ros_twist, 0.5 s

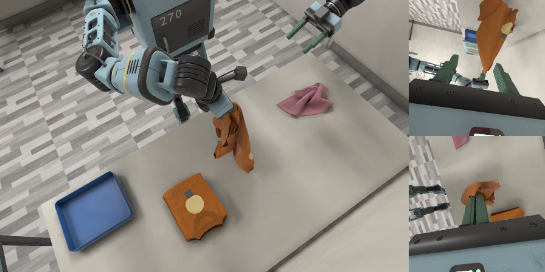R 575 -115 424, 3 43 -90, 100 -8 -1, 2. L 480 234 391, 1 -87 -49, 100 0 1, 70. Base. Camera 867 -329 999, -40 17 -90, 52 85 -7

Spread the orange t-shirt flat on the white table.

right_twist: {linear: {x: 0.001, y: 0.000, z: -0.003}, angular: {x: 0.00, y: 0.02, z: 0.00}}
right_gripper: {position: 0.001}
left_twist: {linear: {x: 0.001, y: 0.000, z: -0.002}, angular: {x: 0.00, y: 0.01, z: 0.00}}
left_gripper: {position: 0.070}
cmd_vel: {linear: {x: 0.000, y: 0.000}, angular: {z: 0.000}}
